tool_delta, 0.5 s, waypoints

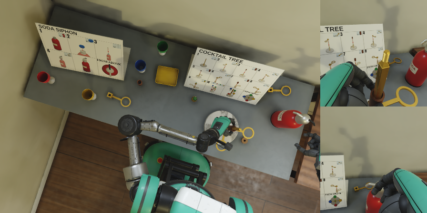R 598 1039 -80, -36 87 34, 67 -1 74, 24, tips 15 20 124, 16 74 125, 6 44 74, -10 40 66, -21 39 60. L 349 1178 -32, 63 75 -20, -31 0 -95, 12, tips 15 -27 124, 15 -65 125, 7 -45 63, -10 -43 56, -22 -42 51. Base. Camera 1414, 1 100 6, 100 -1 0

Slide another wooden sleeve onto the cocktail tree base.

R491514559511501480504t500497500i499503500m500500500r500500500l500500500 L501500499500500500504t500503500i500497500m500500500r500501500l501501501 B500500500
